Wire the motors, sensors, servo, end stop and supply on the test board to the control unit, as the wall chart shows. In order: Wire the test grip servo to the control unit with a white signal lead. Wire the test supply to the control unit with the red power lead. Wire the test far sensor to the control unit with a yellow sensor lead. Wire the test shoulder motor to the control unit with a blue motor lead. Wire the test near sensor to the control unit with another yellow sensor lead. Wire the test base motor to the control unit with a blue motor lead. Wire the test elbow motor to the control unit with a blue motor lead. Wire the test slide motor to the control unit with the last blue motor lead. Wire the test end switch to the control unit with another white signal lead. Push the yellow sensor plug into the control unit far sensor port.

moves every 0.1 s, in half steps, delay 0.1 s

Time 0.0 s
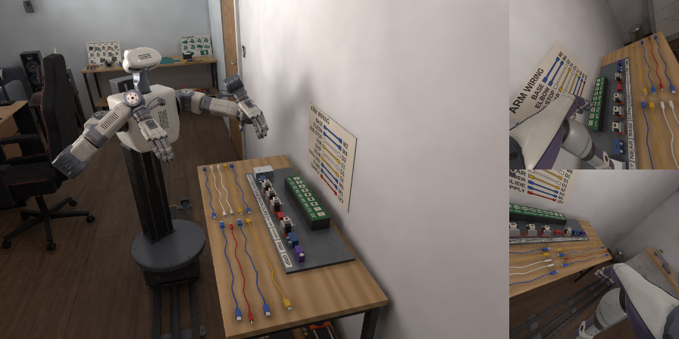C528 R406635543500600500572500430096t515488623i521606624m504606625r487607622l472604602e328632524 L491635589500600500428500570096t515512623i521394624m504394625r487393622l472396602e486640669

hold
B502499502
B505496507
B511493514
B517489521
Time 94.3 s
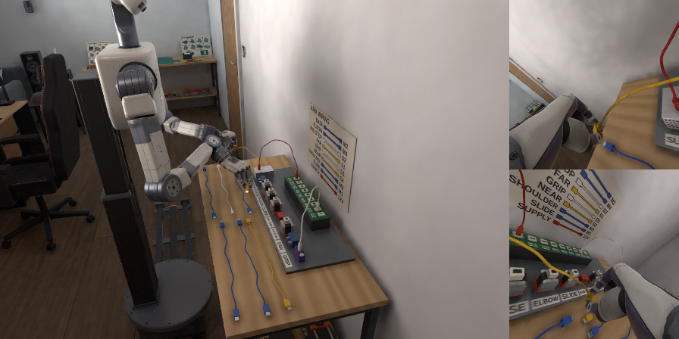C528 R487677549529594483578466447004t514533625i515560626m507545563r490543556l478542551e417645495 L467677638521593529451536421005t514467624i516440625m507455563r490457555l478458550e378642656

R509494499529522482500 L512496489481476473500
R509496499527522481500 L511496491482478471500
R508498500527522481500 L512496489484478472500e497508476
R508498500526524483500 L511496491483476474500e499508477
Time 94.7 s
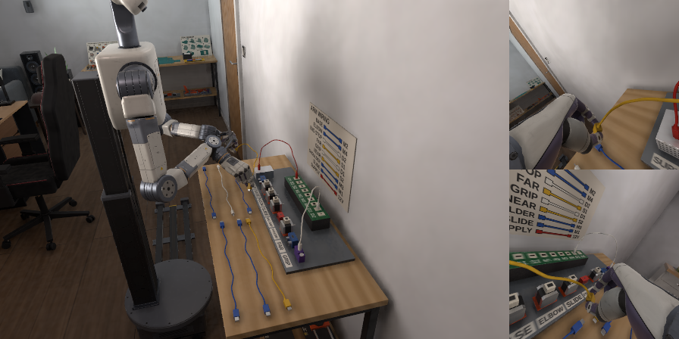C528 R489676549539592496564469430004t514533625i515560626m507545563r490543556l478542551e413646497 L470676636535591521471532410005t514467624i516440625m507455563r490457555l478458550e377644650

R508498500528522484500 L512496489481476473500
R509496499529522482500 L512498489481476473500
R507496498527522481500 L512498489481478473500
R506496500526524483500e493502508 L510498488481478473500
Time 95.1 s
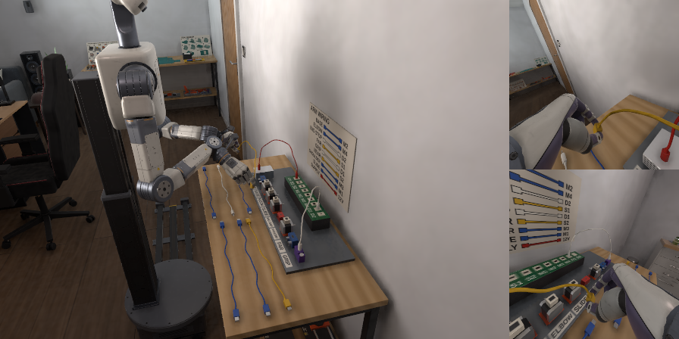C528 R491675550550586506549477416004t514533625i515560626m507545563r490543556l478542551e409646499 L473675633548586517492524403005t514467624i516440625m507455563r490457555l478458550e377646644

R508498502528524484500 L510496488482478471500
R510498501528522484500 L512496489482476471500
R508498500526522483500e491502510 L512498489483478474500
R506498500524520484500 L510498488484480476500
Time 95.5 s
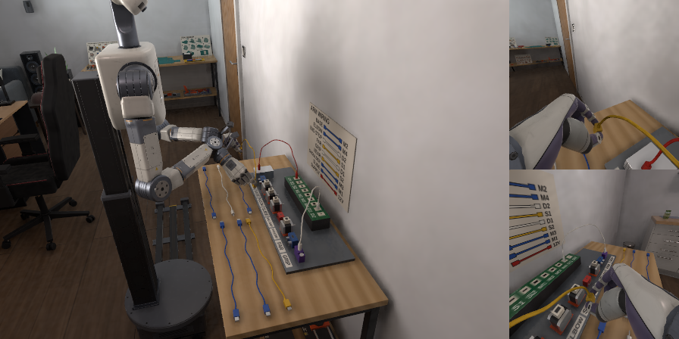C528 R493674550561578513533490406004t514533625i515560626m507545563r490543556l478542551e407647501 L476674631561578515510511401005t514467624i516440625m507455563r490457555l478458550e376647638

R506498500521516488500 L507498490485482481500
R504500501513510491500 L506500494490488486500
R502500501508506496500 L503500497494494492500
hold
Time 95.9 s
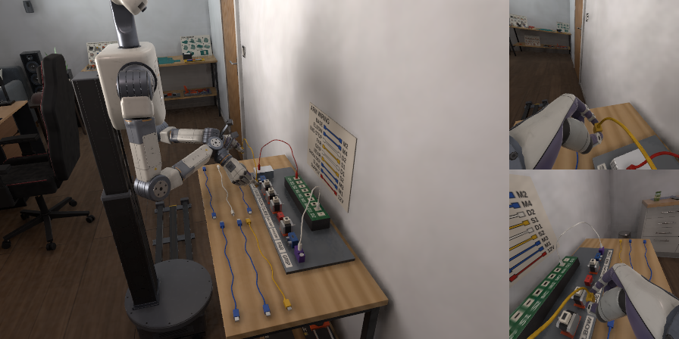C528 R494674550569571516523499403004t514533625i515560626m507545563r490543556l478542551e405647503 L477674629569571516521501402005t514467624i516440625m507455563r490457555l478458550e376647633

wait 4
R497500501 L499500502
hold
hold
hold
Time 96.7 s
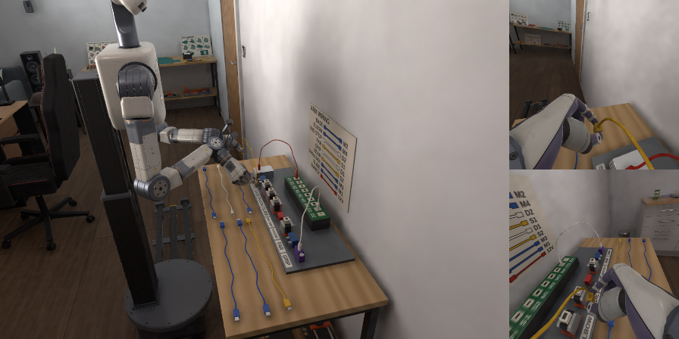C528 R494674551569571516522500403004t514533625i515560626m507545563r490543556l478542551e405647503 L477673629569570516522500402005t514467624i516440625m507455563r490457555l478458550e376647632

hold
B500494500
B500482500
B500469500
B500458500
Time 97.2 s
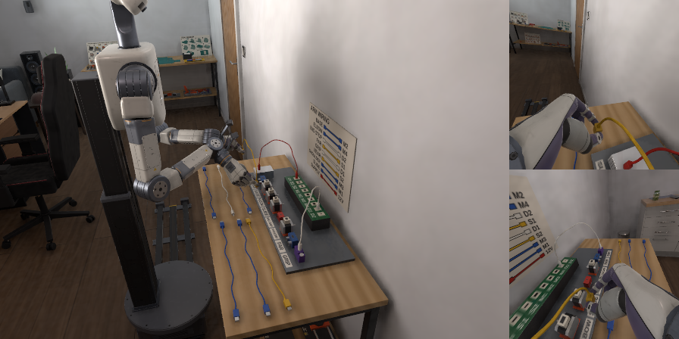C528 R495674547569571515522500402004t514533625i515560626m507545563r490543556l478542551e405647500 L478674626569570515522500402005t514467624i516440625m507455563r490457555l478458550e376647629

L503498490 B500449499
B500442499
B500439499
B500437500
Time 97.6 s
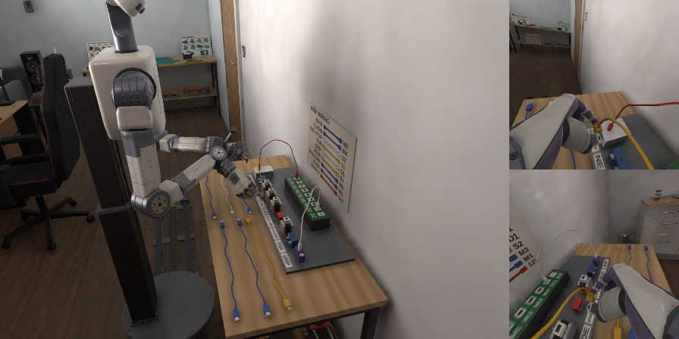C528 R500674523569571516522500402004t514533625i515560626m507545563r490543556l478542551e410647479 L484674602569570515521500402005t514467624i516440625m507455563r490457555l478458550e381647609

B500438500
B500441500
B500449499
B500458499
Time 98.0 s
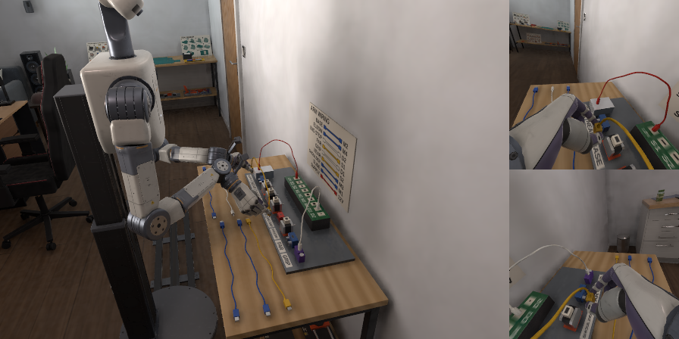C528 R506674496569571516522501402004t514533625i515560626m507545563r490543556l478542551e416647453 L490673575569570516522500402005t514467624i516440625m507455563r490457555l478458550e387647582

B500468500
B500480500
hold
hold
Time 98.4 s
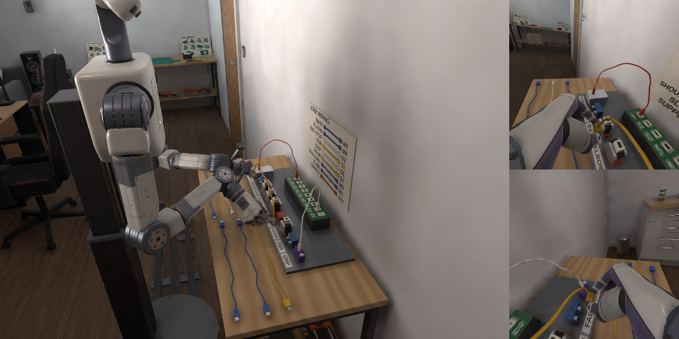C528 R508674484569571516522501402004t514533625i515560626m507545563r490543556l478542551e419647438 L492673563569570516521501402005t514467624i516440625m507455563r490457555l478458550e391647568

hold
hold
hold
hold
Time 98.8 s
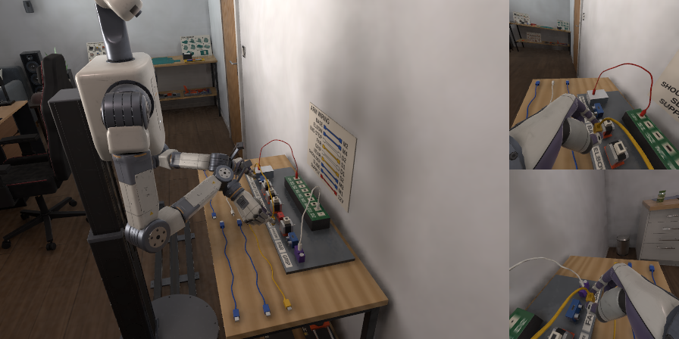C528 R508674486569571515522500402004t514533625i515560626m507545563r490543556l478542551e419647438 L492674565569570515521500402005t514467624i516440625m507455563r490457555l478458550e391647568

hold
hold
hold
R510506503 L504502499
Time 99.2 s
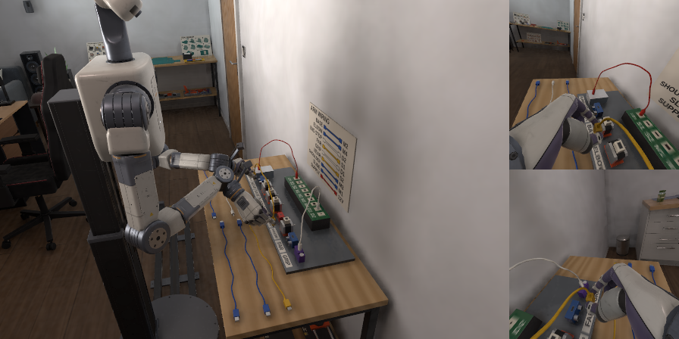C528 R508674485569571516522500402004t514533625i515560626m507545563r490543556l478542551e419647438 L492674564569570515521500402005t514467624i516440625m507455563r490457555l478458550e391647568

R524514505 L511504497
R545526510 L520506496
R560536516 L526510496
R560544516 L528510498
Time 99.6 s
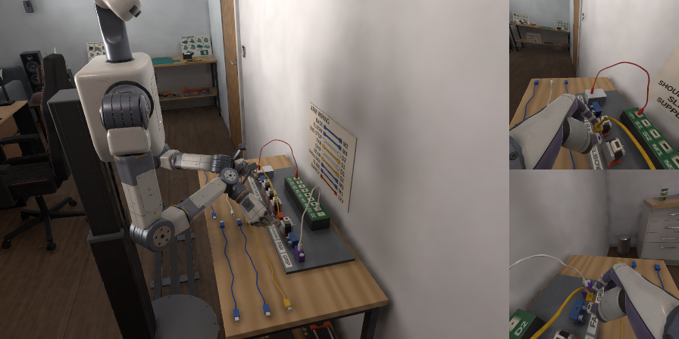C528 R514677487569571516522500402004t514533625i515560626m507545563r490543556l478542551e422647440 L495674564569570515521500402005t514467624i516440625m507455563r490457555l478458550e392648567

R548544513t502514496i503484494 L526508498
R527536506t502517495i503481493 L518506497
R514524502t503519493i504479491e516498503 L511504497
Rt502518494i503482493
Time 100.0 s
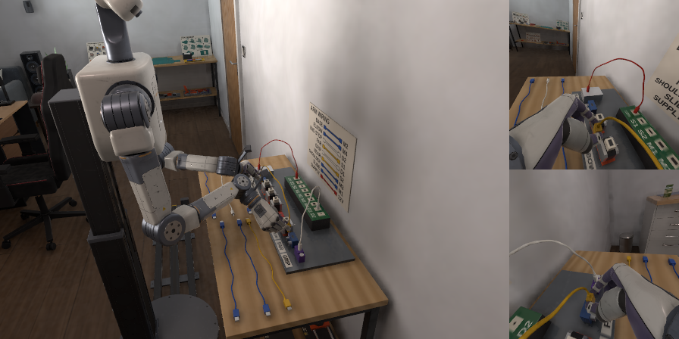C528 R523685489569571515522500402004t514533625i516559626m507545563r490543556l478542551e428647446 L499676563569571515521500402005t514467624i516440625m507455563r490457555l478458550e396648565

R502504501t502513496i502487495
hold
hold
L498500499499498502500
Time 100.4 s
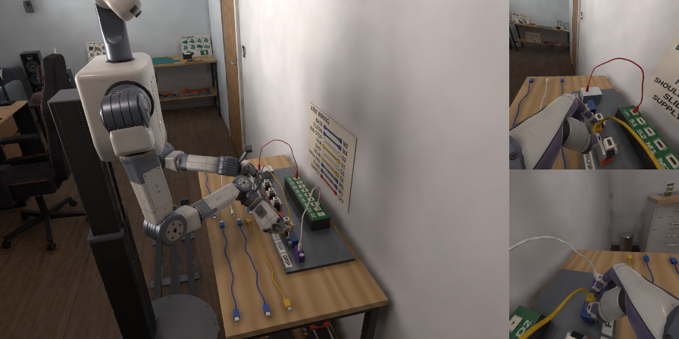C528 R523686489569571516522500402005t513532625i516559626m507545563r490543556l478542551e430647446 L500676563569570515521500402005t514467624i516440625m507455563r490457555l478458550e397648565

hold
L500500500500500500500
R504502499501502498500
R512508502504506499500
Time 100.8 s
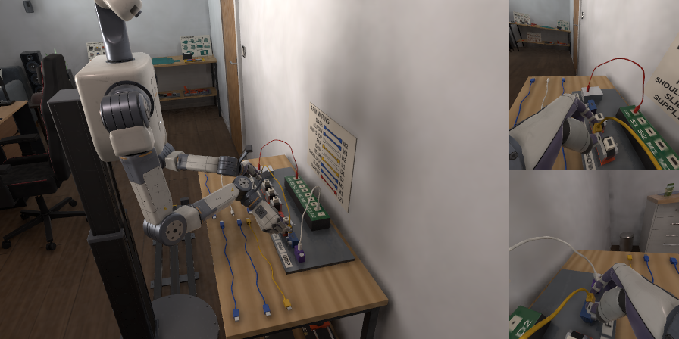C528 R523686489569571516522500402005t513533625i516559626m507545563r490543556l478542551e430647446 L500676563569571516522500402005t514467624i516440625m507455563r490457555l478458550e397648565

R516512503508508500500t504513496i502488496
R515514500508508500500
R511514499
R504512499
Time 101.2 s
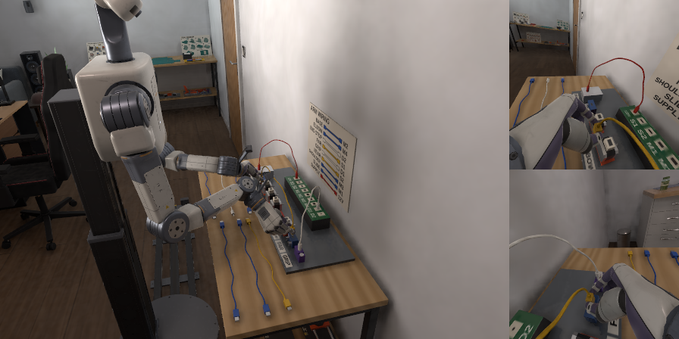C528 R526689489570570515517505402005t514532625i517559626m507545563r490543556l478542551e431647448 L500676563569571515522500402005t514467624i516440625m507455563r490457555l478458550e397648565

R500508500
R500508500
R500508500
R500508500 Lt500489497i501510497
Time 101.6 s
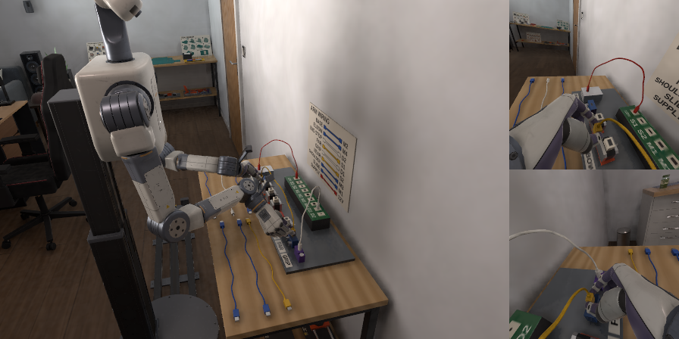C528 R526690489570570515517505402005t515532625i517559626m507545563r490543556l478542551e432647449 L500676563569571515522500402005t514467624i516440625m507455563r490457555l478458550e397648565

R500508500t502514496i501486495
Rt502517495i501484494
Rt502519494i502482493
Rt503522493i504480492
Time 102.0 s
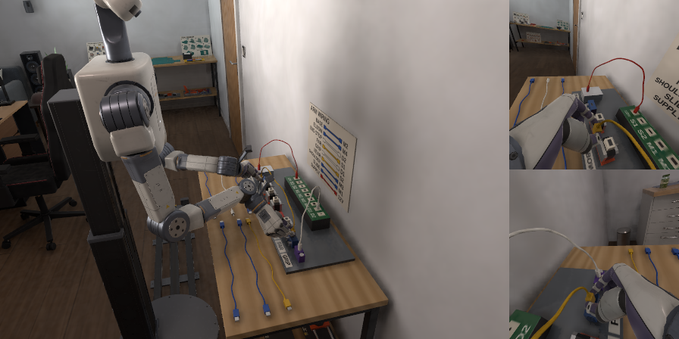C528 R526691489570570515517505402004t515532625i516559626m507545563r490543556l478542551e432647449 L499676563569571515522500402005t512467624i516440625m507455563r490457555l478458550e397648565

Rt503524491i504478490 Lt503489497
R500504500t503526490i504475489
R500496500
R501488498
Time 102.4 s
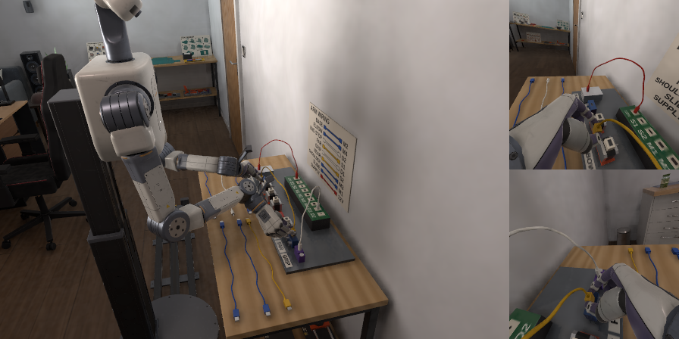C528 R526691490570570515517505402004t515533625i519558626m507545563r490543556l478542551e431647449 L499676563569571515522500402005t513467624i516440625m507455563r490457555l478458550e397648565

R501486498t504522492i502478491
R501488498t504515496i501485495
R500494500t504512496i502488496
hold
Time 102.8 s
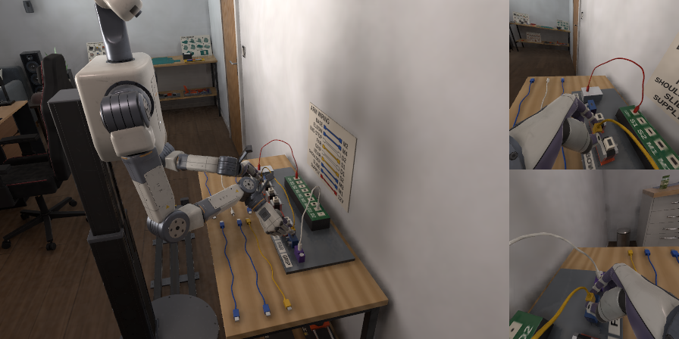C528 R526689489570570515517505402004t515533625i516559626m507545562r490543556l478542551e431647449 L500676563569571515522500402005t513467624i516440625m507455563r490457555l478458550e397648565

Rt502513496
hold
hold
R500502500496498499500
R498506499492494500500
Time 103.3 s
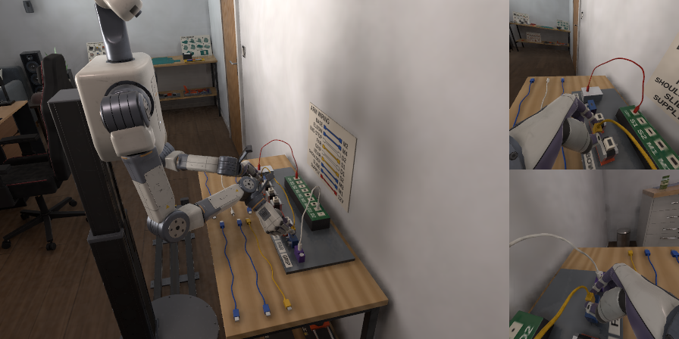C528 R526689489570570515517505402005t516532625i516559626m507545562r490543556l478542551e431647449 L500676563569571515522500402005t513467624i516440625m507455563r490457555l478458550e397648565

R498508499
R501508498
R501508498
R500508500t500513497
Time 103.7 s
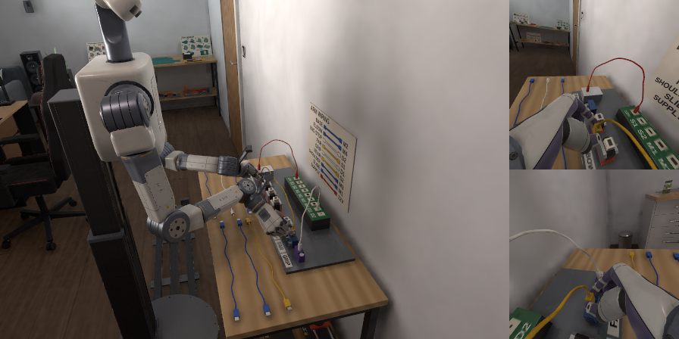C528 R526690489570570515519501402005t516532625i516559626m507545562r490543556l478542551e431647448 L500676563569571515522500402005t513467624i516440625m507455563r490457555l478458550e397648565

R500508500
R500510500
Rt500516495i502485495
Rt500518494i503483494
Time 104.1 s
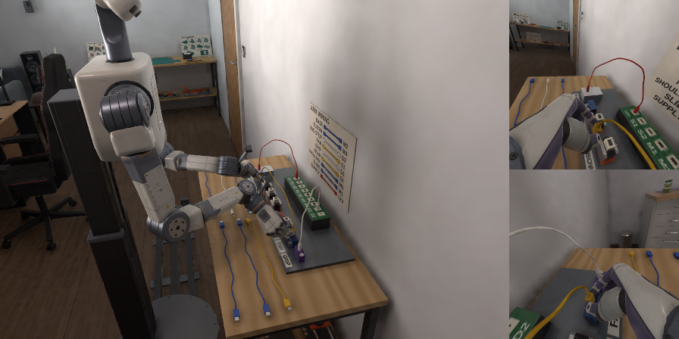C528 R526691489570570515519501402005t515532625i516559626m507545562r490543556l478542551e432647448 L499676563569571515522500402005t513467624i516440625m507455563r490457555l478458550e397648565

Rt501521492i504481492
Rt501522492i504478491
Rt501524490i504476489
Rt501526490i502475489
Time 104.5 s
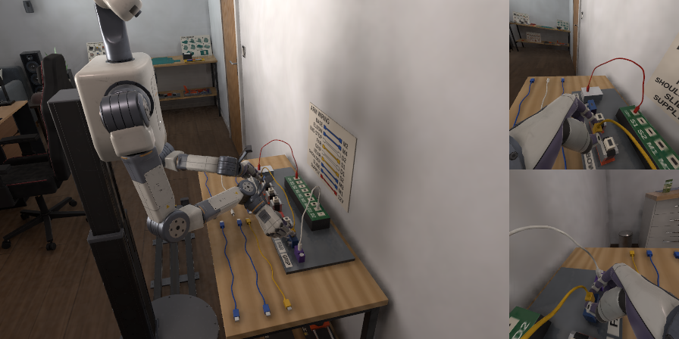C528 R526691489570570515520501402004t516533625i518559626m507545562r490543556l478542551e432647449 L499676563569571515522500402005t513467624i516440625m507455563r490457555l478458550e397648565

hold
Rt502525490
hold
hold
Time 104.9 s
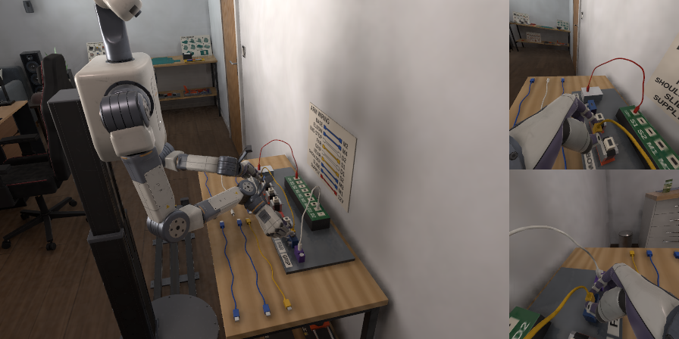C528 R526691489570570515519501402004t515533625i517559626m507545562r490543556l478542551e432647449 L499676563569571515522500402005t513467624i516440625m507455563r490457555l478458550e397648565

R501506498
R499508497t502530487i504471485
R498512499t503531486i505469484
R499518497
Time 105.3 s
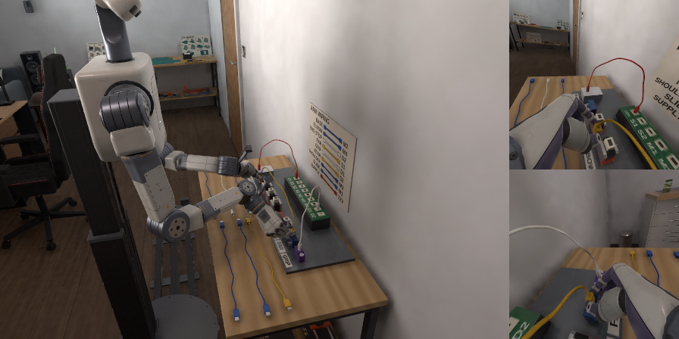C528 R526691489570570515519501402004t515533624i517559626m507545562r490543556l478542551e431647449 L499676563569571515522500402005t513467624i516440625m507455563r490457555l478458550e397648565

R499522497 Lt504489497
R499522497
R500518500
R498518499
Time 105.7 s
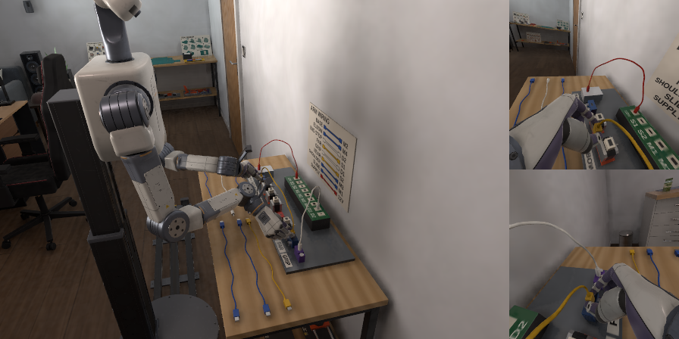C528 R526693489570570515519501402004t516533624i516558625m507545562r490543556l478542551e431647449 L499676563569571515522500402005t514467624i516440625m507455563r490457555l478458550e397648565

R499518497
R499518497 Lt501488496
Rt501531487
hold
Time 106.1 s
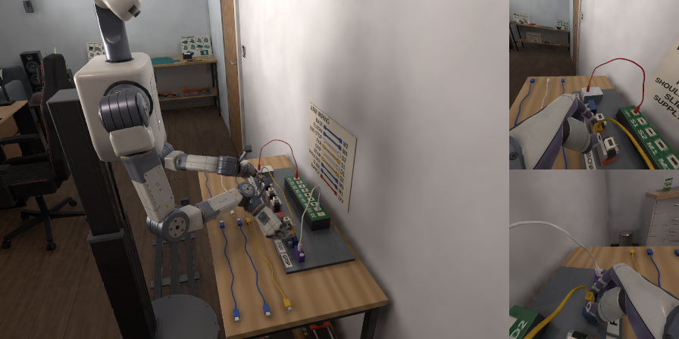C528 R526693489571569515520501402004t516533624i516558625m507545562r490543556l478542551e431647449 L499676563569571515522500402005t515467624i516440625m507455563r490457555l478458550e397648565

hold
R501506498
R503496499e506500494
R503494499499500502500
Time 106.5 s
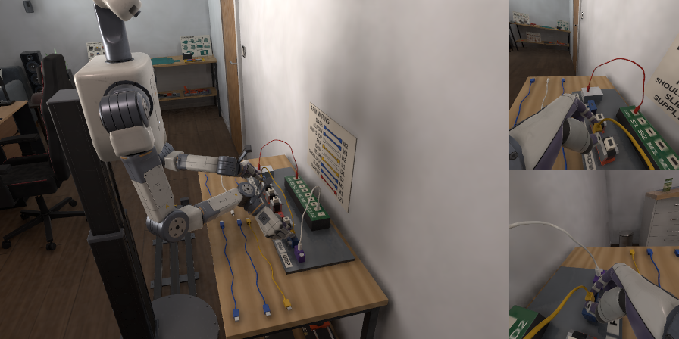C528 R526693489570570515520501402004t516533624i516558625m507545562r490543556l478542551e431647449 L499676563569571515522500402005t514467624i516440625m507455563r490457555l478458550e397648565

hold
Rt501525491i504476490
Rt502526490i505475489
Rt503530488i505472487
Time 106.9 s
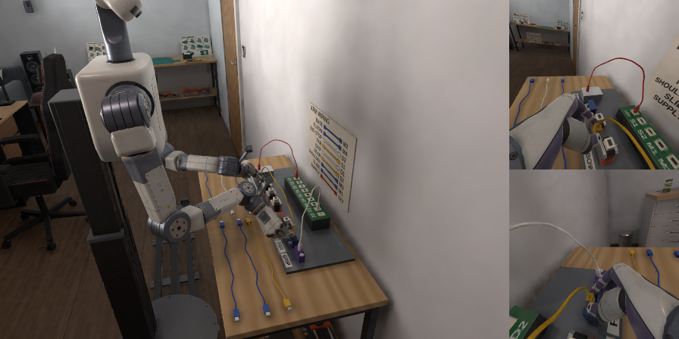C528 R526692489570570515520501402004t514533625i516558626m507545562r490543556l478542551e432647448 L500676563569571515522500402005t514467624i516440625m507455563r490457555l478458550e397648565

Rt504533486i506470484
Rt502517495i503484494
Rt500499500i501500500
Rt500498500i500502500 Lt501489497
Rt500496500i499504500
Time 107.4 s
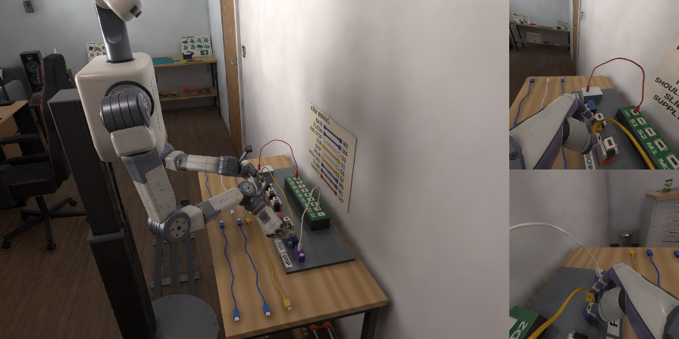C528 R526692489570570515519501402005t513531625i516559626m507545562r490543556l478542551e432647448 L500676563569571515522500402005t514467624i516440625m507455563r490457555l478458550e397648565

Rt501495499i499507499m500500502r500499502l500499501
Rm500497504r500498506l501497503
Rt501499500m500500505r500498506l501498505
Rt501501500i500501500m500498505r500497504
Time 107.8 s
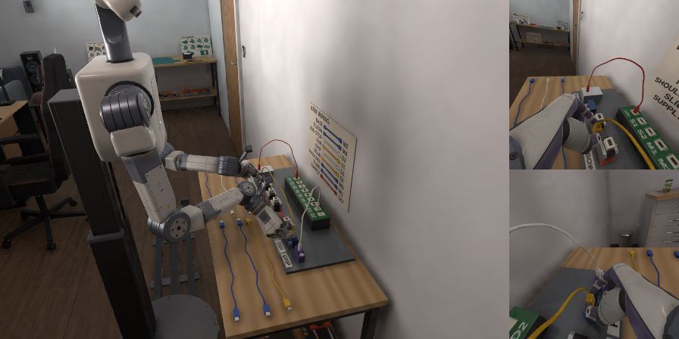C528 R526692489570570515519501402013t514526624i515565625m507544565r490542558l478540552e432647448 L500676563569571515522500402005t514467624i516440625m507455563r490457555l478458550e397648565

R494498500m499500507r500499504l500500502
R484494497r500501503l500501503
R475488494m500501504r500501503
R470478495l500500502
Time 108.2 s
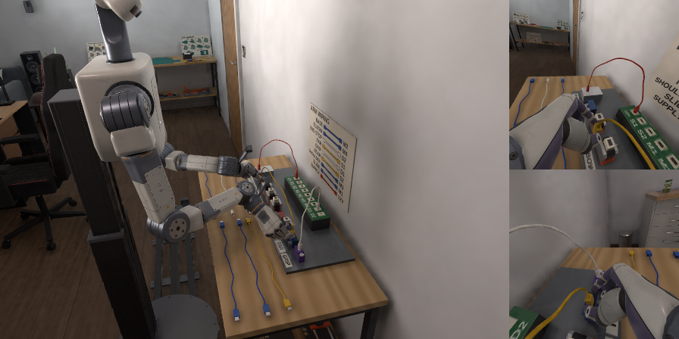C528 R525692489570570515520501402013t515527624i515567625m506543572r490540564l479539557e431647447 L500676563569571515522500402005t514467624i516440625m507455563r490457555l478458550e397648565

R463466491497496503500
R451452483489492507500l500499501
R449452476482486509500
R458464474477480514500e484494451
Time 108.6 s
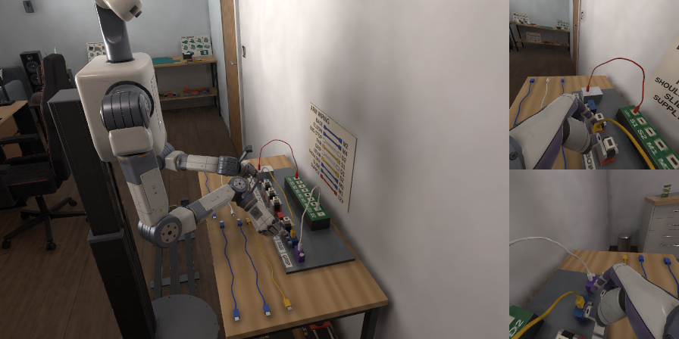C528 R518685487568572514522499402013t515527624i515567625m507543574r490540566l478539559e425648443 L500676563569571515522500402005t514467624i516440625m507455563r490457555l478458550e397648565

R470478474474478517500e498492451
R477484474474478517500
R479486475474478517500
R478486476474478517500
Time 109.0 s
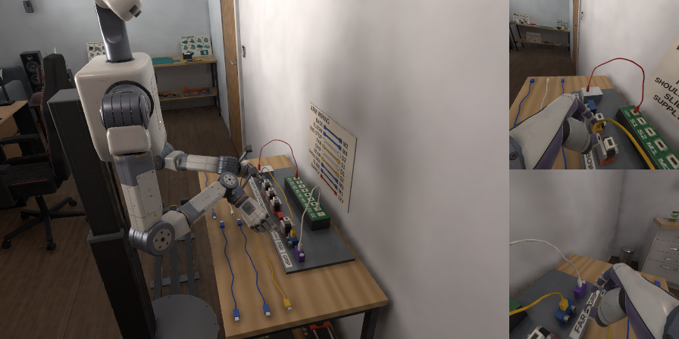C528 R510680481558581510536486408013t515527624i515567625m507543574r490540566l478539559e423646433 L500676563569571515522500402005t514467624i516440625m507455563r490457555l478458550e397648565

R480486477474478517500
R480486477474478517500
R480486477474478517500
R478486476474476517500
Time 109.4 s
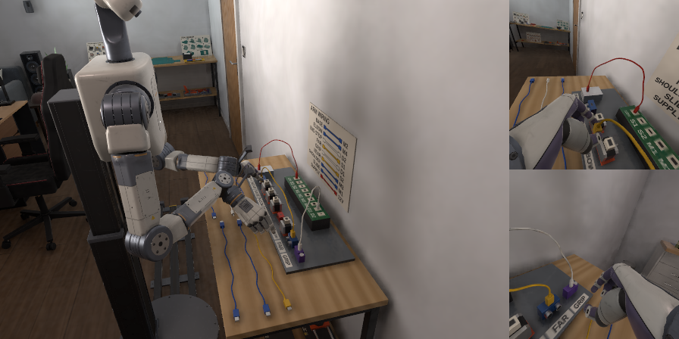C528 R505677476547588503552475418013t515527624i515567625m507543574r490540566l478539559e424644426 L499676563569571515522500402005t514467624i516440625m507455563r490457555l478458550e397648565

R478486476474476517500
R478488476474478517500
R480488477474478517500e515486465
R480488477474478517500e517484465
